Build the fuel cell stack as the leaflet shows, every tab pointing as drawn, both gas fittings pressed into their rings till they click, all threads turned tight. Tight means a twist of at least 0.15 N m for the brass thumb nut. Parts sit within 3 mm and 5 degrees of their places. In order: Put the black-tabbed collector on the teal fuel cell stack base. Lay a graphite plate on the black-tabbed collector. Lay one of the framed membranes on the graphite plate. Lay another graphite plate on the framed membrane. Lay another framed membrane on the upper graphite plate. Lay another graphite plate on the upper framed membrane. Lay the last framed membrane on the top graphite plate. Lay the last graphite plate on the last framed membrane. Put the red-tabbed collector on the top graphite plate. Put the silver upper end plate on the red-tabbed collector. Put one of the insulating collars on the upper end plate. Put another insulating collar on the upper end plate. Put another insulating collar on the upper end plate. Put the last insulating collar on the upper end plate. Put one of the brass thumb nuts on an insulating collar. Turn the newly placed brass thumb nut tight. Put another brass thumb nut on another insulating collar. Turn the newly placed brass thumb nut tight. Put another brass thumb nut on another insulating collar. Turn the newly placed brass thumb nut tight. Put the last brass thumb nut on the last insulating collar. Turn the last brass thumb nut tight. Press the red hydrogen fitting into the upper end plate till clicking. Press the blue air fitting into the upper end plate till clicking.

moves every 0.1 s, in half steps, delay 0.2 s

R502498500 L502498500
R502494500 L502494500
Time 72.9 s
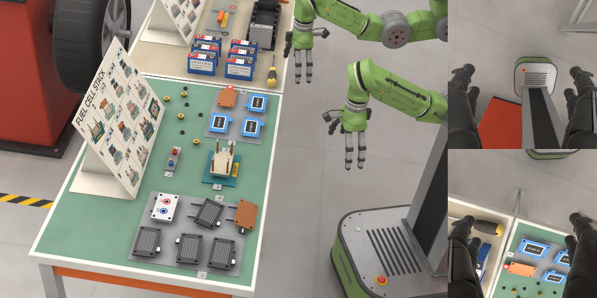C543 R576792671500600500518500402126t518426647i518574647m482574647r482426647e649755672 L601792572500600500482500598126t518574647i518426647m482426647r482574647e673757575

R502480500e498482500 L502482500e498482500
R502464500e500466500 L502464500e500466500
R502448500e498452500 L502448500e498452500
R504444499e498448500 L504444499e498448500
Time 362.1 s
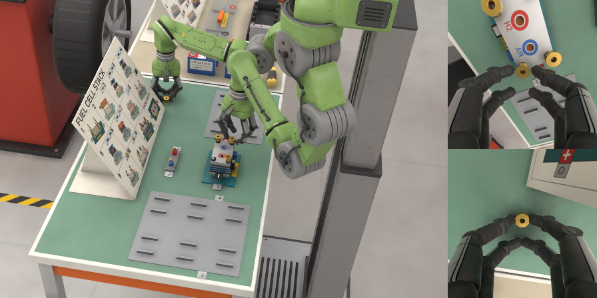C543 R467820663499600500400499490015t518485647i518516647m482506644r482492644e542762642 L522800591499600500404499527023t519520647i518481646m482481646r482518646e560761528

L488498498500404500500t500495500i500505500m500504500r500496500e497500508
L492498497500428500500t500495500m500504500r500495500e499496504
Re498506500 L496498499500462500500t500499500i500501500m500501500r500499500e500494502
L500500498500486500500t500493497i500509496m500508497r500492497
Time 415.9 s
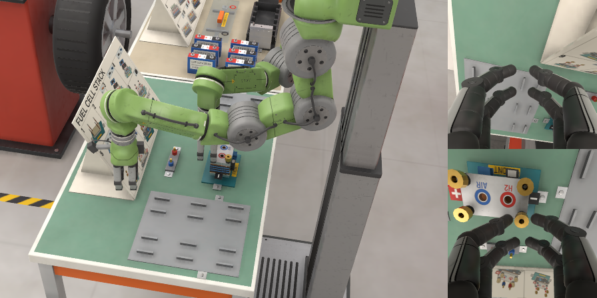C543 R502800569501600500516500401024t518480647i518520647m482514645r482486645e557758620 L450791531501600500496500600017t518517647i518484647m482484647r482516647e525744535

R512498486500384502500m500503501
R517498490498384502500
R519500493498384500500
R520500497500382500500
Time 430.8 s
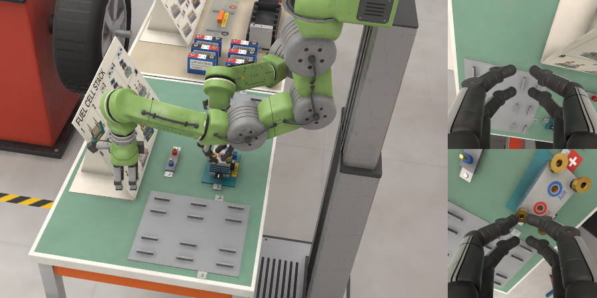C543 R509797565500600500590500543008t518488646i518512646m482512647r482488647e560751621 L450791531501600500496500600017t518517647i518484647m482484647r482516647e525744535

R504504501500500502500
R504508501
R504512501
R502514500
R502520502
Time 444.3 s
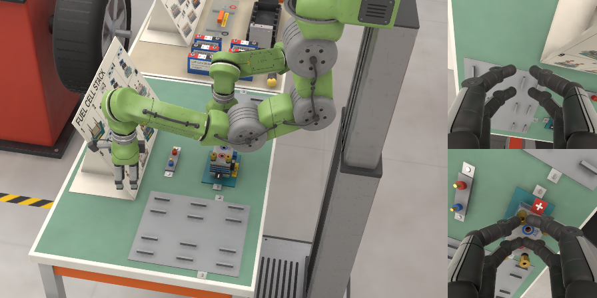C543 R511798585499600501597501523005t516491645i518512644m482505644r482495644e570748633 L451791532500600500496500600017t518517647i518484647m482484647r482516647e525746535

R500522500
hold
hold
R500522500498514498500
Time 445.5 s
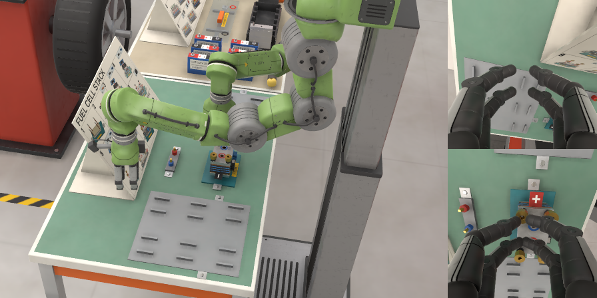C543 R510798584499600501600501491005t516491645i518512644m482505644r482495644e569750631 L451791531500600500496500600017t518517647i518484647m482484647r482516647e525746535

R503512504t501510496i500482494m500487494r500512494
R503504504t501501499i500493499m500499499r500500499
R501498504t502495501i500502502m500508502r500492502
R501492504t502495501i500504502m500509502r500492502
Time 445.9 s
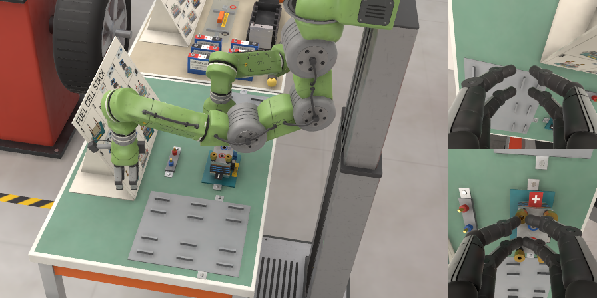C543 R510798584500600501600500491005t516490645i518511645m482506644r482493644e569749632 L450791531500600500496500600017t518517647i518484647m482484647r482516647e525746535

R500488502t502495502i500504502
Rt501498501
hold
Ri500499500
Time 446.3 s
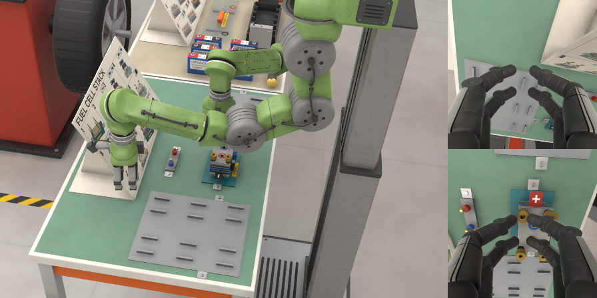C543 R509797585500600500600500491013t519485647i518515647m482514646r482487646e569749632 L450791531501600500496500600017t518517647i518484647m482484647r482516647e525746535

hold
R502500502500502500500
hold
R503494506t500498500i500502500m500502501r500497501e500508500 L505500507e502514502
R506486513e505502503 L512502516500500502500
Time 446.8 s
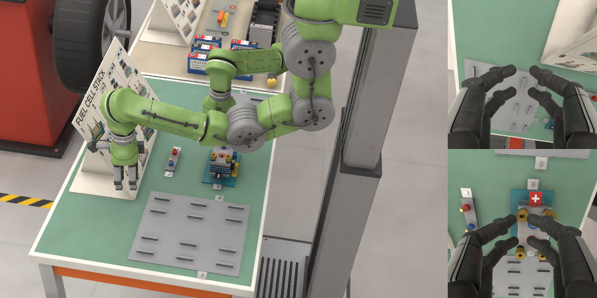C543 R510797585500600500599500490013t519485647i518514647m482514646r482486646e569749632 L450791531501600500496500600017t518517647i518484647m482484647r482516647e525746535

R509482537i500502500m500502500 L523508535
R514486573r500499500 L533510560
R522494602 L545518581
R524494616 L551518592
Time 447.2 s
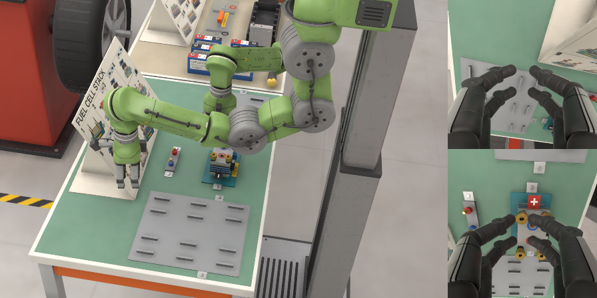C543 R510794589500600500599500490016t519483647i518516647m482516647r482484647e573748635 L453792536500600500496500600017t518517647i518484647m482484647r482516647e529749537

R522494618 L554520596
R522494618e563496501 L553520594
R522494614e553510487 L553522592e519514507
R521494610 L551522592
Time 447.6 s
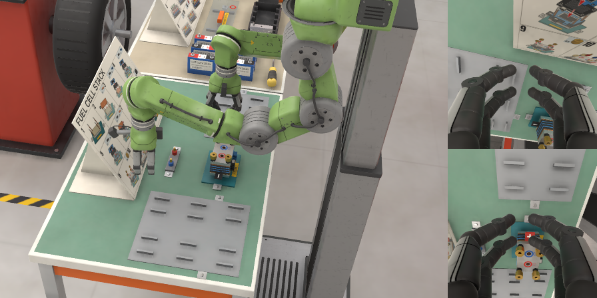C543 R515792613500600499599500490017t519483647i518516647m482517647r482483647e587746639 L463796555499600499496501600017t518517647i518484647m482484647r482516647e537753541

R517494591 L551520594
R513498565 L553520594
R509500537 L551520590
R504500516 L548518584
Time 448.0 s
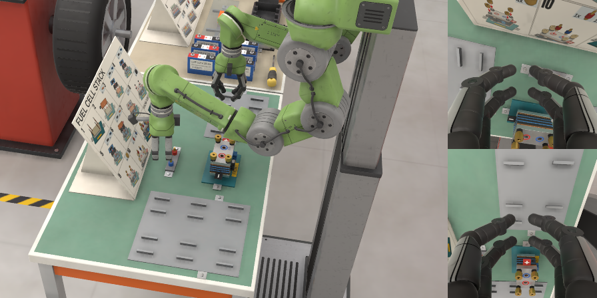C543 R519791633500600499599500490017t519483647i518516647m482517646r482483647e594746634 L473801573499600499496501600017t518517647i518484647m482484647r482516647e542756543

L538514569
L527510549
L516506526
L507502509
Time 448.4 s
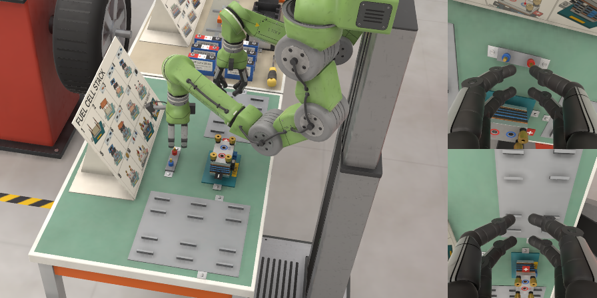C543 R519791636500600500599500490017t519483647i518516647m482517646r482483647e594745633 L482804590499600499496501600017t518517647i518484647m482484647r482517647e543758546

hold
hold
hold
hold
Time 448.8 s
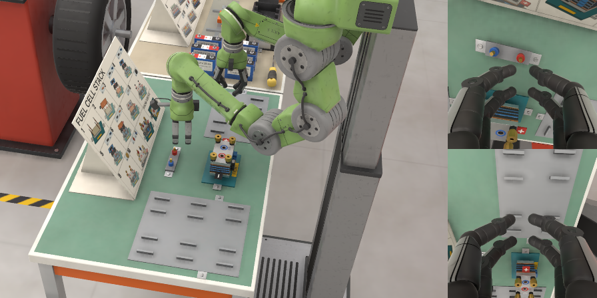C543 R519791636500600500599500490017t519483647i518516647m482517647r482483647e594745633 L483805592500600500496500600017t518517647i518484647m482484647r482516647e543758546

hold
L500500498
R500500498 L499500496
hold
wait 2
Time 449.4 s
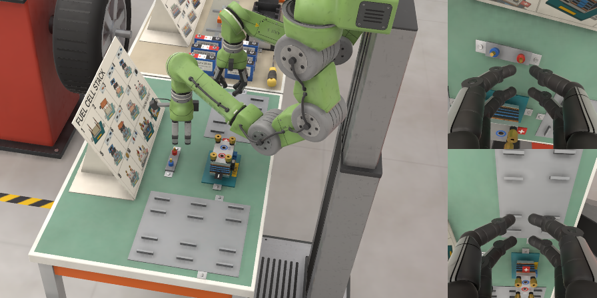C543 R519791636500600500599500490017t519483647i518516647m482517647r482483647e594746633 L483805591500600500496500600017t518517647i518484647m482484647r482516647e543758546

L502512498
L502524498
L499534496
L499536496
L501536496
